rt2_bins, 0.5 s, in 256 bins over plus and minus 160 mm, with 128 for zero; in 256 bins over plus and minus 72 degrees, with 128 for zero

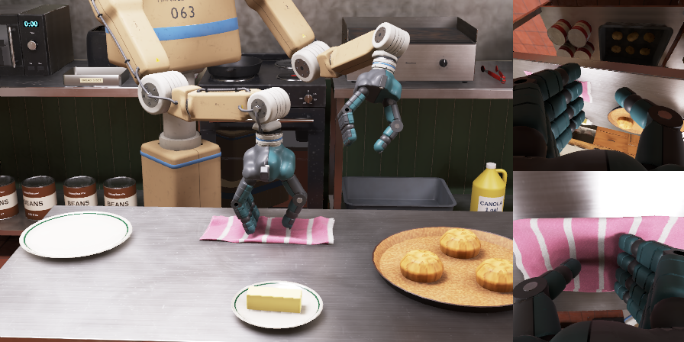R 595 -166 935, 1 0 -100, -75 -66 0, 56, tips 0 -42 180, 43 40 183, 14 40 183, -14 40 183, -43 40 183. L 599 160 1057, 12 -47 -87, 72 64 -25, 51, tips 0 41 181, 43 -36 183, 14 -36 183, -14 -36 183, -43 -36 183. Camera 1706 -1188 1592, -70 62 -34, 67 75 -1

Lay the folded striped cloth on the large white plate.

0 128 128 119 128 128 128 160 128 128 128 128 128 128 128 128 128 128 128 128 128 128 128 128 128 128 128 128 128 172 128 128 128 128 128 128 128 128 128 128 128 128 128 128 128
